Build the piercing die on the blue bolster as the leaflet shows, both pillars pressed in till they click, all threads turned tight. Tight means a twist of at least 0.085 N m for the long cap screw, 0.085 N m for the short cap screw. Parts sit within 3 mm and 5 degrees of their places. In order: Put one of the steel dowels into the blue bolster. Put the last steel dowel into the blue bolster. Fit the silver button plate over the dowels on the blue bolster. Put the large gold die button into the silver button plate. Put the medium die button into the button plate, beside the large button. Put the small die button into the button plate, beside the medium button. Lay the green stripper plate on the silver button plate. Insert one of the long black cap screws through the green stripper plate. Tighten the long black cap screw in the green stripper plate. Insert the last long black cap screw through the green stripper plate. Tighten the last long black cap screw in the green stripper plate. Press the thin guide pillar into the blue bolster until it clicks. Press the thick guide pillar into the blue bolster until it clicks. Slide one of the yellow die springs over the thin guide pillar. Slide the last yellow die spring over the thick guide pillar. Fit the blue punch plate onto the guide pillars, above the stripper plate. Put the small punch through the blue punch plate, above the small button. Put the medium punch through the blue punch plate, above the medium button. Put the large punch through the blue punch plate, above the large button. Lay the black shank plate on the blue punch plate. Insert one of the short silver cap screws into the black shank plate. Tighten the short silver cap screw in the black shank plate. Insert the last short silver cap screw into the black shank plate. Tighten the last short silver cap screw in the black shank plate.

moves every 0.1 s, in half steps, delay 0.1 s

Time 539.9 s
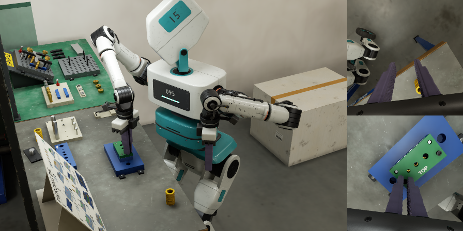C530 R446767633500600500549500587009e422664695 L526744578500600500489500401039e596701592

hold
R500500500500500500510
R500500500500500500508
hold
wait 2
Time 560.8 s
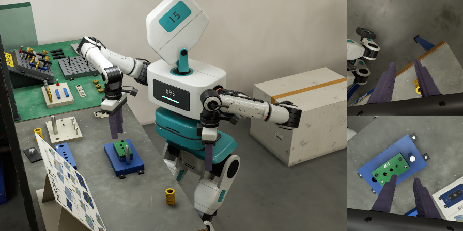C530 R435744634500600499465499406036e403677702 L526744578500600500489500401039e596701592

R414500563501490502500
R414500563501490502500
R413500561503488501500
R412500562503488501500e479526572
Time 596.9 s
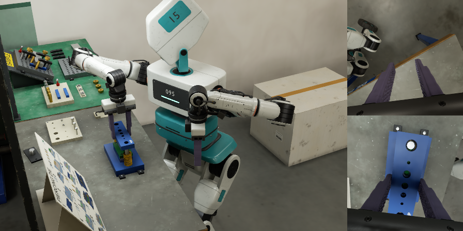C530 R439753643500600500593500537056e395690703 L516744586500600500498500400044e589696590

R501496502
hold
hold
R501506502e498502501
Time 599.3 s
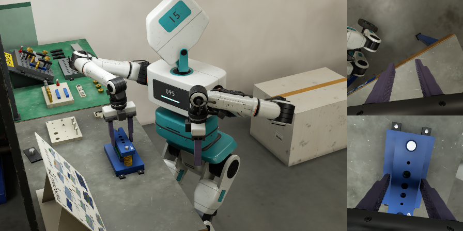C530 R439761643500600499593500537066e393694703 L517744586500600500498500400044e589696590

hold
R501480502
R499456503500500500461
R487438509500510500500e505472521
R470436523502524499500e500470539
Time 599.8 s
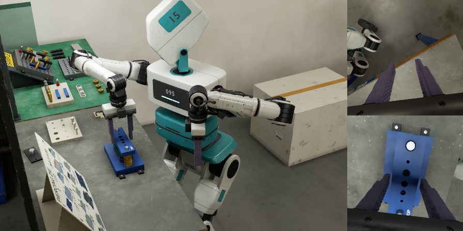C530 R439756643500600499593500537066e394692703 L516744586500600500498500400044e589696590

R446454541500540500500e488484564
R427482557500556500500e478502582
R419504562502562499500e476516589
R417514563503562501500e478524589
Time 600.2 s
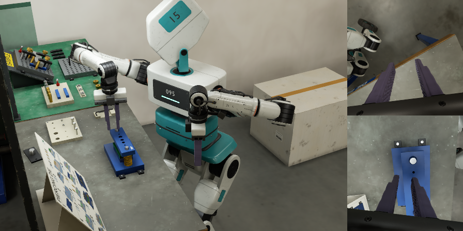C530 R429747651500600499600500509027e391689717 L517744586500600500498500400044e589696590

R417520563501562502500e485528588
R420520564501564502500e491530586
R418520565501564502500e496534583
R417520563503562501500e499536578
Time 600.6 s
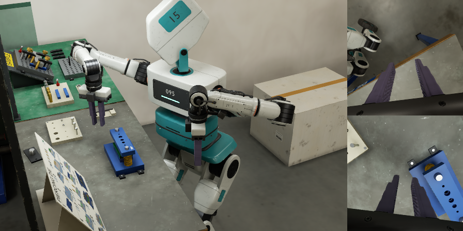C530 R411751665500600499592499461027e387695736 L516744586500600500498500400044e589696590

R419520562502562499500e505534572
R419520562501562502500
R421526561501560502500
R429534555501556502500
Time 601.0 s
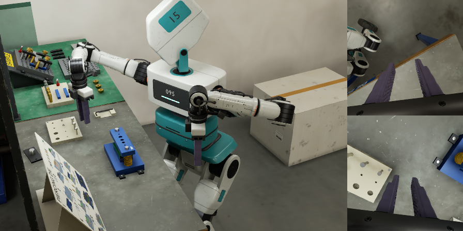C530 R393755679501600499564499423027e388703753 L516744586500600500498500400044e589696590

R449540539501540502500
R473538521501522502500
R488522508
hold
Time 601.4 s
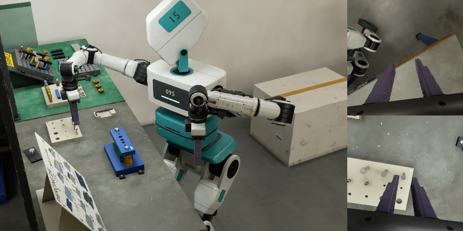C530 R381763688500600500537499407027e390710762 L516744586500600500498500400044e589696590

hold
R502514499
R502528499
R500532500
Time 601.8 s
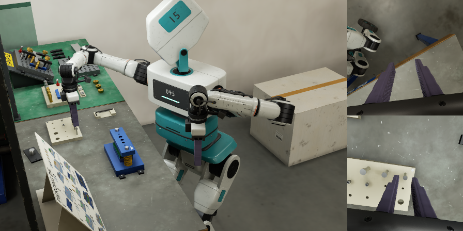C530 R381765688500600500537500407027e390711762 L517744586500600500498500400044e589696590

R502526499
R502516499
hold
hold
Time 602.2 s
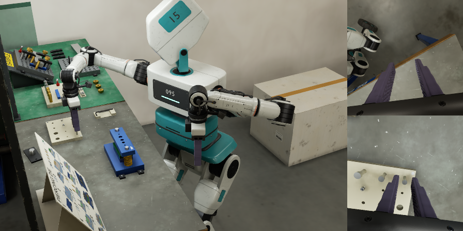C530 R381771688500600500537500407027e390712762 L516744586500600500498500400044e589696590

R500500500500500500473
hold
hold
hold
hold
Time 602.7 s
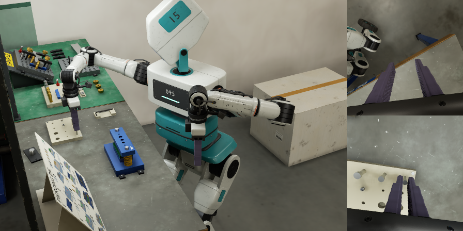C530 R381771688500600500537500407010e390712762 L517744586500600500498500400044e589696590

hold
hold
hold
R500486500
R500470500
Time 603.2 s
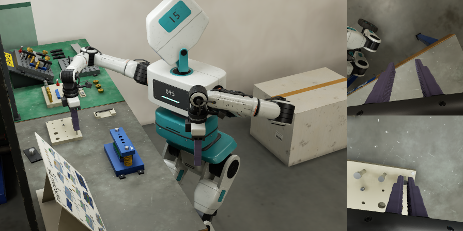C530 R381771688500600500537500407009e390712762 L516744586500600500498500400044e589696590

R500460500
R503456498
R514442488e498470482
R531432474
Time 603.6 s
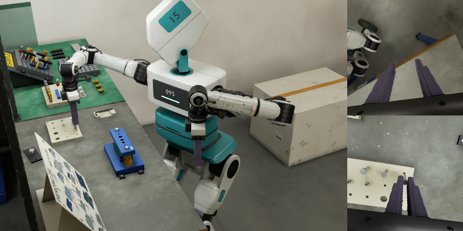C530 R382762688500600500537500407009e390711761 L516744586500600500498500400044e589696590

R553442454
R572462439
R582474432
R584478431e498454429
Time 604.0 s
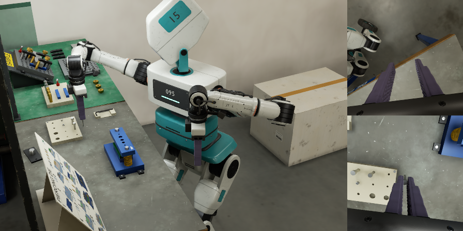C530 R394750677499600500537501407009e388701751 L516744586500600500498500400044e589696590

R584480431e504450425
R583480429e509452421
R583480429e514458418
R583480429e520460416
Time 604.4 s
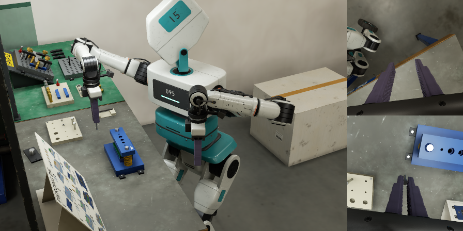C530 R413746662499600501537501407009e389691734 L516744586500600500498500400044e589696589

R583480429e528462416
R583480429e535464416
R581486431e539470415
R579494435e540478420
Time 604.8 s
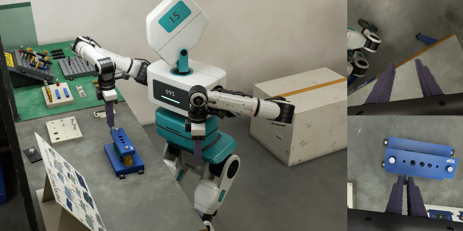C530 R431741647499600501537501407009e395682715 L516744586500600500498500400044e589696589

R558512451e528492442
R534526472
R514520488
R502508496
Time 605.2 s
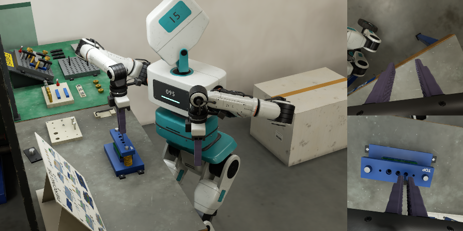C530 R442744638500600500537500407009e402679701 L517744586500600500498500400044e589696590

hold
hold
R498504501
R498508501
R500510500
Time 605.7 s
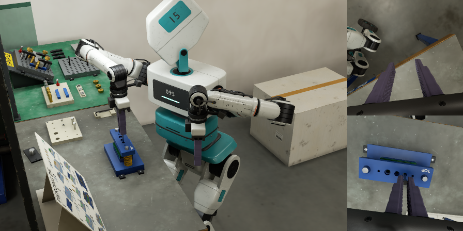C530 R442745637500600500537500407009e402680701 L516744586500600500498500400044e589696590

R500510500
R501512502
R500510500
R500506500
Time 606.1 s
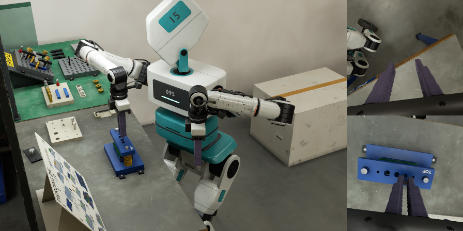C530 R442747637500600500537500407009e401681701 L517744586500600500498500400044e589696590

hold
hold
hold
R500520500
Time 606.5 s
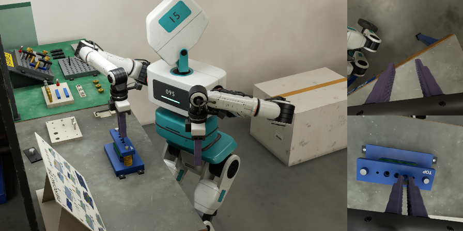C530 R442748637500600500537500407009e401681700 L517744586500600500498500400044e589696590

R500538500
R500538500
R500528500
R500516500
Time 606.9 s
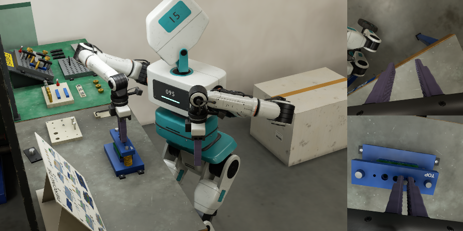C530 R442755637500600500537500407009e400684699 L516744586500600500498500400044e589696590

hold
R500500500
hold
R500500500500500500512
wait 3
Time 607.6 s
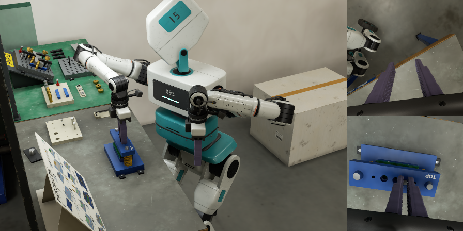C530 R442756637500600500537500407015e400684699 L516744586500600500498500400044e589696590

hold
hold
R500496500
R495490503500500500508
R479482519e490492528
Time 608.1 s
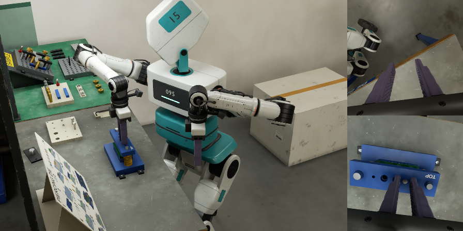C530 R442756638500600500537500407021e400684699 L516744586500600500498500400044e589696590

R459480540e479494555
R441488559e468506577
R426496569e462520591
R422500574e466526596
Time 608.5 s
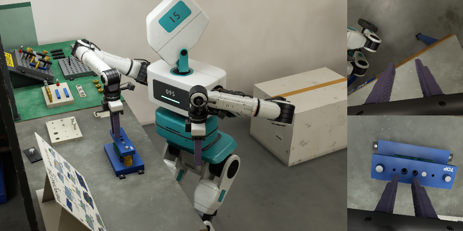C530 R432753647500600499537499407029e395684710 L517744586500600500498500400044e589696590

R421502575e471530597
R421502575e480532596
R421502575
R421502575
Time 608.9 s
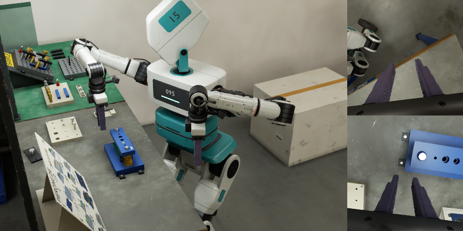C530 R414753664500600499537499407029e389691732 L516744586500600500498500400044e589696590

R421502575
R421502575
R421502575
R421502575e515538569
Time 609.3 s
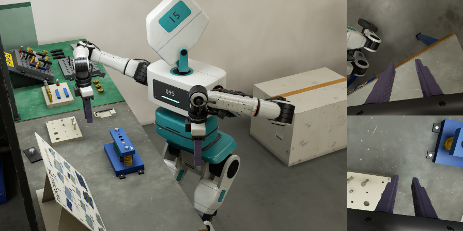C530 R397753680501600499537499407029e388701751 L517744586500600500498500400044e589696590

R422506574e518536563
R425520570
R432536563
R455546540
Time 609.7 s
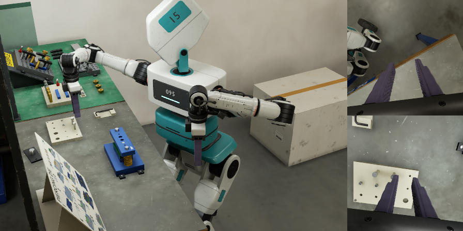C530 R381757696501600499537499407029e392711766 L517744586500600500498500400044e589696590

R479544519
R492528506
hold
hold
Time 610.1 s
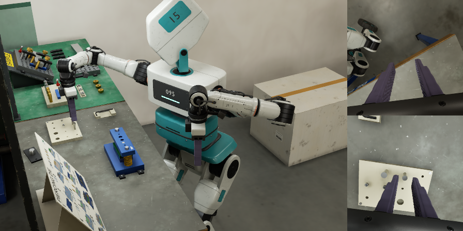C530 R377764700500600500537500407029e394716770 L517744586500600500498500400044e589696590

hold
R500514500
R500528500
R500532500
R501526502
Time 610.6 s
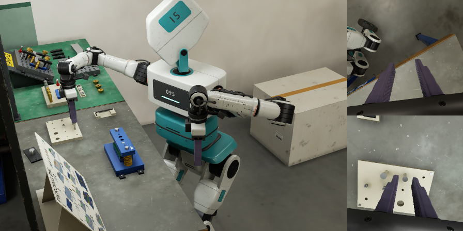C530 R376767700500600500537500407029e394717771 L517744586500600500498500400044e589696590

R500516500
hold
R500500500
R500500500500500500471
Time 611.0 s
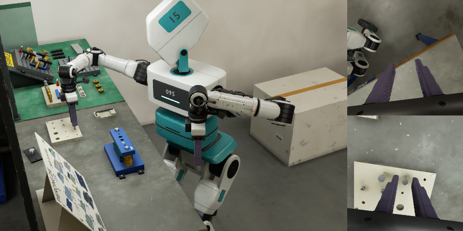C530 R376771700500600500537500407029e394717771 L517744586500600500498500400044e589696590

hold
hold
hold
hold
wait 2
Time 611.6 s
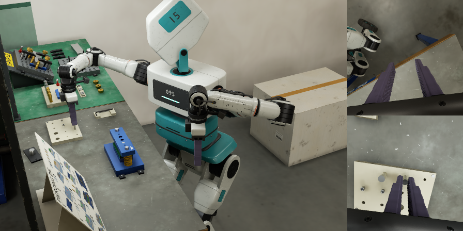C530 R376771700500600500537500407011e394717771 L516744586500600500498500400044e589696590

hold
R500484500
R500470500
R500462500
R502456499
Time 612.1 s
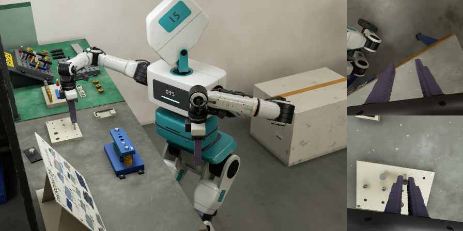C530 R376767700500600500537500407011e394717771 L517744586500600500498500400044e589696590

R514444488
R528434474
R549444455e486454461
R565464439
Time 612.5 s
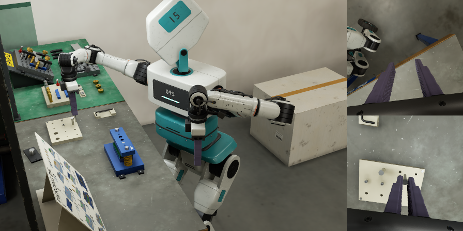C530 R381754696499600500537500407011e393713767 L516744586500600500498500400044e589696590

R573476433
R577482431
R577482431
R575482430e497446432
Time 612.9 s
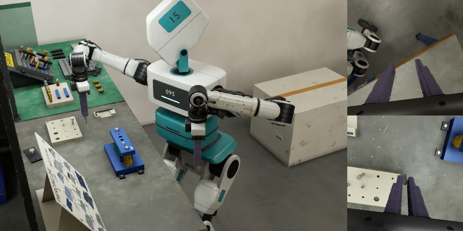C530 R397749681499600501537501407011e389702755 L516744586500600500498500400044e589696590

R575482430
R575482430
R575484430
R575482430e517456418
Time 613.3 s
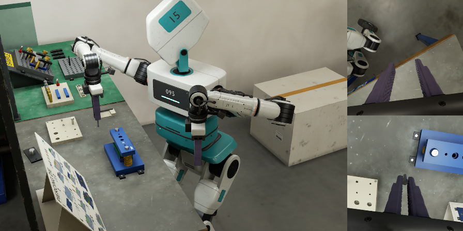C530 R413745666499600501537501407011e389691738 L517744586500600500498500400044e589696590

R575482430e524456418
R575482430e529462418
R575490430e533470417
R572500435e535478423
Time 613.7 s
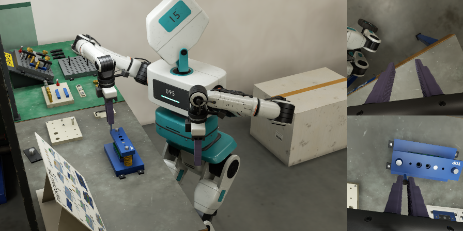C530 R430741651499600501537501407011e395681719 L517744586500600500498500400044e589696589

R551514454
R528524474
R509520489
hold
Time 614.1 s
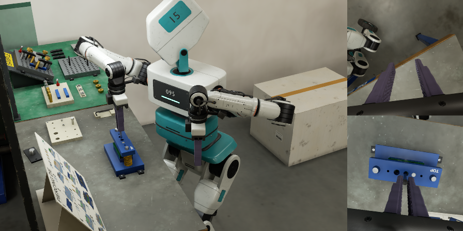C530 R440744642500600500537500407011e400679706 L516744586500600500498500400044e589696590

R500500500
hold
R500500500
R500504500
R501508502
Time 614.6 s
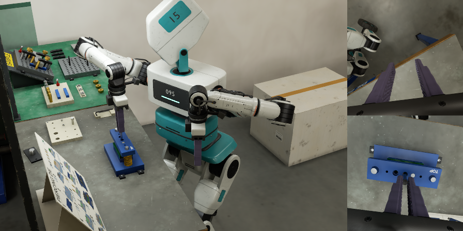C530 R440745642500600500537500407011e400679706 L516744586500600500498500400044e589696590

R501510502500502500500
R500510500
R500510500
R500510500
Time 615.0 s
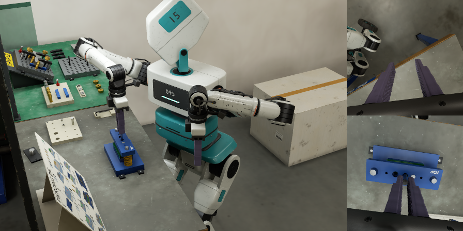C530 R440747642500600500536500407011e400680706 L517744586500600500498500400044e589696590

hold
hold
hold
R501520502
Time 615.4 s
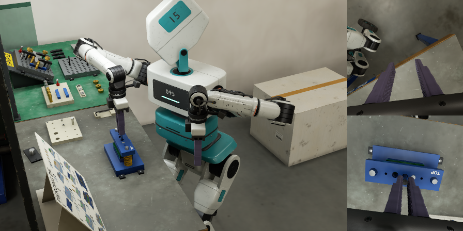C530 R440748642500600500536500407011e399680705 L517744586500600500498500400044e589696590

R501538502
R500540500
R500530500
R500516500
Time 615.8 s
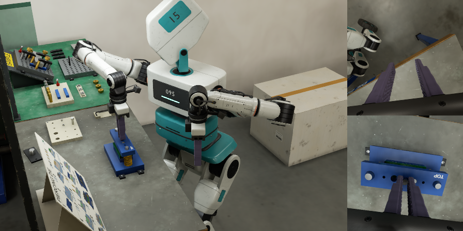C530 R440755642500600500536500407011e398683705 L516744586500600500498500400044e589696590

hold
hold
R500500500500500500512
hold
hold
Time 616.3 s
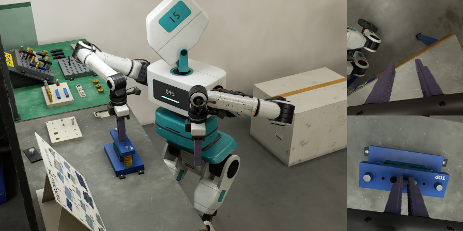C530 R440756642500600500536500407013e398684704 L516744586500600500498500400044e589696590

hold
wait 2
R500496500e502490503 L500496500
R500486500e502480503 L500486500e501486502
R500472500e501470502 L500472500e501472502
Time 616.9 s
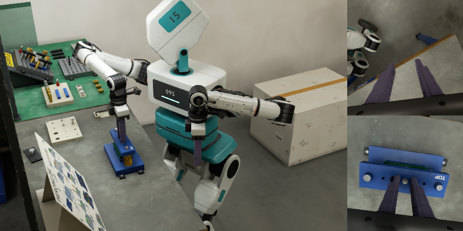C530 R440756642500600500536500407023e398683704 L516744586500600500498500400044e589696590

R500458500e498464501 L500458500e500462500
R500450500e498458501 L500450500e500458500
R500452500e501456502 L500454500e500456500
R500458500e500458500 L500460500e500460500
